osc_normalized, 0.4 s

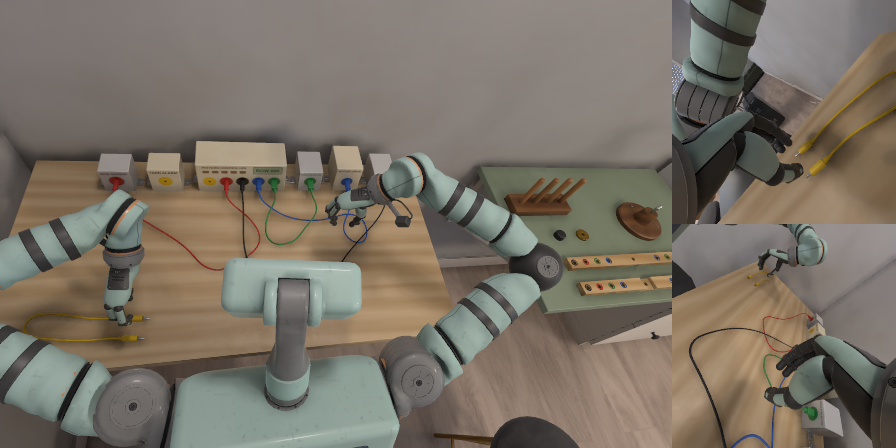R 487 -163 962, 0 0 -100, 24 97 0, 26, tips 13 20 104, 18 59 105, 4 59 105. L 354 286 881, 0 0 -100, 100 -10 0, 26, tips 13 -20 104, 18 -59 105, 3 -59 105. Base. Camera 34 60 1653, 53 -24 -81, -15 -97 19

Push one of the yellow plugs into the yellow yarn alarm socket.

[0.000, 0.000, 0.000, 0.000, 0.000, 0.000, 0.34, 0.000, 0.000, 0.000, 0.000, 0.000, 0.000, 0.000, 0.000, 0.000, 0.005, 0.011, -0.243, 0.000, 0.000, 0.000, 0.34, 0.000, 0.000, 0.000, 0.000, 0.000, 0.000, 0.000, 0.000, 0.000, 0.000, 0.000, 0.000]
